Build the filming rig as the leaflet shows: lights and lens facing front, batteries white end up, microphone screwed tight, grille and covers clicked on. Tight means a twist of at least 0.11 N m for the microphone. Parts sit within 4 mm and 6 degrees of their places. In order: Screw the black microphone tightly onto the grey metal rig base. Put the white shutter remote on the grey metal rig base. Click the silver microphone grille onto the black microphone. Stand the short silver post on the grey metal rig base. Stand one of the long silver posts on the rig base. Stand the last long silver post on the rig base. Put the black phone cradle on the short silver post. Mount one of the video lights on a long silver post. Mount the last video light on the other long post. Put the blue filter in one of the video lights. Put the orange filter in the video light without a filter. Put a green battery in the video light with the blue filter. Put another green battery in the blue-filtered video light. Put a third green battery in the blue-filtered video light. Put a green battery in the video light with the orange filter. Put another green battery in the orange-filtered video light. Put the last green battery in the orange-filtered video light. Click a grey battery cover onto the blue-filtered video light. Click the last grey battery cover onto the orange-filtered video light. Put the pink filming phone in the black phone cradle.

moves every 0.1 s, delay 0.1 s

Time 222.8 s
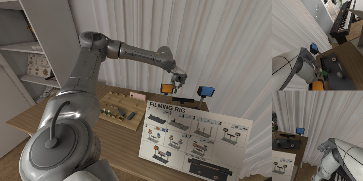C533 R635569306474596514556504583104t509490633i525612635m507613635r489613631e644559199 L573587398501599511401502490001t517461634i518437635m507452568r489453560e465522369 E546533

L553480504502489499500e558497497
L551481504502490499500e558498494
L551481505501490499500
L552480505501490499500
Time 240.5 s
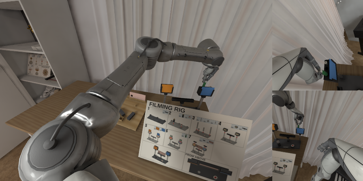C533 R634569306474595514556504583104t509490633i525612635m507613635r489613631e644559199 L617581406495599510409500459001t516463634i517439636m507452567r489453560e511527361 E546533

L497503499t501487496
L499504498t501487496
L500505497t501487496
L500504497t501487496
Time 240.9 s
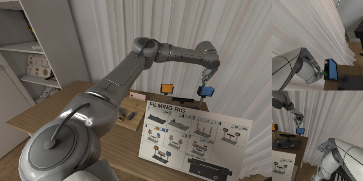C533 R634569306474596514556504583104t509490633i525612635m507613635r489613631e644559199 L617583407499599511409504460001t516463634i517439636m507452567r489453560e509528362 E546533

L499504497t501487496
L499504497t501487496
L499505498t501487496
L499505498t501487496
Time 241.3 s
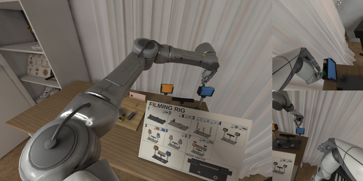C533 R634569306474595514556504583104t509490633i525612635m507613635r489613631e644559199 L617585407499599511409504460001t516463634i517439636m507452567r489453560e508529363 E546533

L499505498t501487496
L499505497t501487496
L499505497t501487496
L499504497t501487496
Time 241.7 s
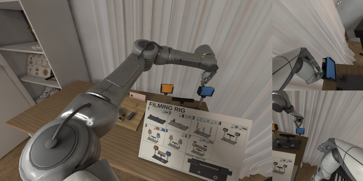C533 R634569306474595514556504583104t509490633i525612635m507613635r489613631e644559199 L617588407499599511409504460001t516463634i517439636m507452567r489453560e508530363 E546533

L499504498t501487496
L499504498t501487496
L499505498t501487496
L499504497t501487496
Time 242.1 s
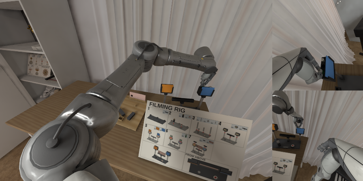C533 R634569306474595514556504583104t509490633i525612635m507613635r489613631e644559199 L616590407499599511409504460001t516463634i517439636m507452567r489453560e508532363 E546533

L499502497t501487496
Lt501487496
L499500498t501487496
Lt501487496
Lt501487496
Lt501487496
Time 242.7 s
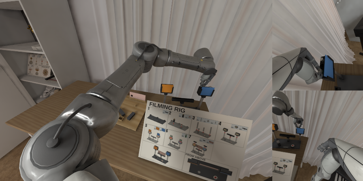C533 R634569306474595514556504583104t509490633i525612635m507613635r489613631e644559199 L616591407499599511409504460001t516463634i517439636m507452567r489453560e508532364 E546533

L499500497t501487496
Lt501487496
L498500497t501487496
Lt501487496
Lt501487496
Lt501487496
Lt500493498i501507498
L500499498t500501500i500501500
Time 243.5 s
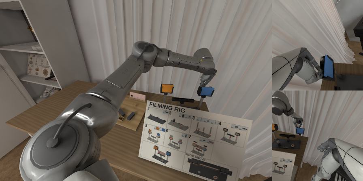C533 R634569306474595514556504583104t509490633i525612635m507613635r489613631e644559199 L616591406499599511409504460002t516463634i517439636m507452567r489453560e508532364 E546533

L499498498i500499500
L499496497
L499491497t500500499i500499500
L499484498t500501500e508497495
